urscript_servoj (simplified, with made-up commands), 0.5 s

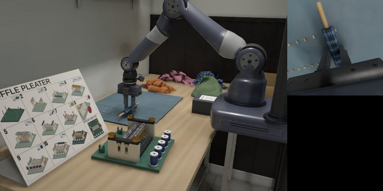R joints -1 63 72 0 45 91, 589 9 41, 0 0 -100, -100 0 0, 25. Torso joints 578. Base. Camera 5 1119 510, 40 -87 -31, -91 -42 2
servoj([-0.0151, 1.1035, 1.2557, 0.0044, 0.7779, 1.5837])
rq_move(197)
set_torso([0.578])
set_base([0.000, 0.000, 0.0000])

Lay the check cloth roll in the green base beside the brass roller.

servoj([-0.2325, 1.0093, 1.3377, 0.0095, 0.7950, 1.7579])
rq_move(254)
set_base([0.000, 0.000, -0.0005])
